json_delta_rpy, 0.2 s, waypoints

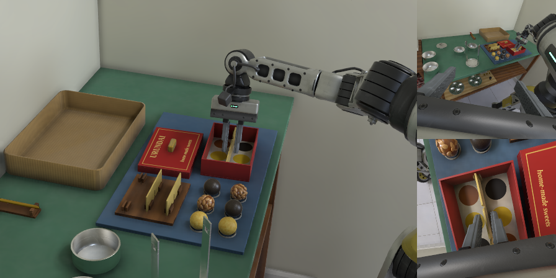R 0 -631 48, 24 19 -95, 62 -79 0, 18. L 271 91 385, 6 -91 -41, -100 -3 -8, 110. Base. Camera 941 270 878, -59 -61 -53, -74 67 5

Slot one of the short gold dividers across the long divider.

{"right": {"position": {"x": -2.8, "y": -1.5, "z": 12.0}}, "left": {"position": {"x": 0.0, "y": 0.1, "z": 0.1}}, "base": {"forward": -0.1, "left": 0.1, "turn_left": 0.0}}
